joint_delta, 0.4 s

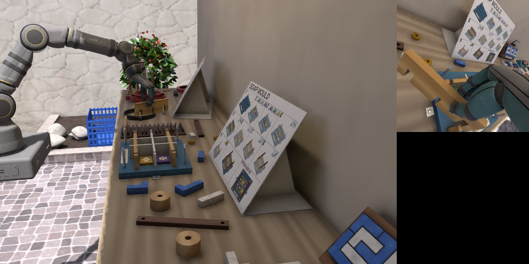R joints -37 30 -23 79 -26 61 80, 569 81 161, 0 0 -100, 62 -78 0, 8, tips 13 29 105, 18 49 106, 3 49 105. Torso joints 533. Base. Camera 531 -1267 490, 16 93 -32, 98 -17 0

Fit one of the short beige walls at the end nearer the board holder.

R518544464443532613608492t500510497i499496498m500496498 B500500500
